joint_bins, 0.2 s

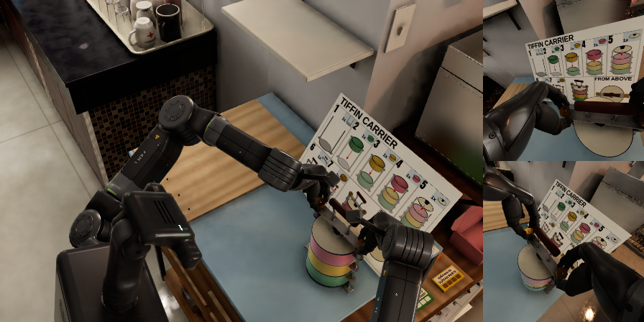R joints 118 30 -72 73 -77 77 -166, 615 -66 197, -18 23 -96, 78 63 0, 18, tips 15 29 125, 23 62 125, 6 64 126, -10 40 63, -21 39 57. L joints 135 25 -90 96 77 -98 112, 589 76 197, 19 -23 -96, -78 -63 0, 19, tips 15 -31 124, 24 -64 126, 6 -66 125, -10 -40 63, -21 -39 56. Torso joints 116. Base. Camera 111 -484 1088, 30 62 -73, 90 -43 1

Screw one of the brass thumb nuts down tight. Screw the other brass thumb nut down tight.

141 137 110 162 92 118 218 9 128 128 128 128 128 128 128 128 128 128 128 128 128 128 127 118 150 139 137 132 165 62 11 128 128 128 128 128 128 128 128 128 128 128 128 128 128 128 128 128 128 128
